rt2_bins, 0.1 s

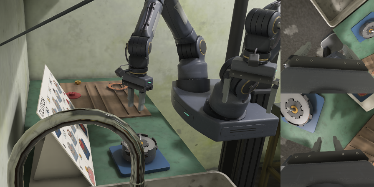R 401 83 139, 1 1 -100, 54 -84 0, 40. L 178 422 280, 0 0 -100, 71 -70 0, 110. Base. Camera 708 1115 611, -28 -89 -37, -96 28 6

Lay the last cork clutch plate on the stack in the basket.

0 125 109 127 128 128 128 163 128 128 128 128 128 128 0 128 128 128
